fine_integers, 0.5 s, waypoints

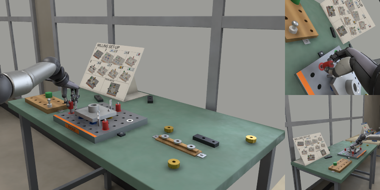R 404 -317 69, 0 0 -100, 100 1 0, 15, tips 12 23 104, 20 51 105, 5 51 105, -8 36 46. Base. Camera -369 -1129 421, 83 49 -28, 51 -86 0
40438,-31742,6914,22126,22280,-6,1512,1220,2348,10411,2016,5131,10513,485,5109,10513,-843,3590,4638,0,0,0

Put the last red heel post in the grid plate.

40540,-31914,5514,22129,22264,46,82,1420,3648,10011,1900,4499,10315,452,4468,10279,-838,3500,4713,-1,10,0
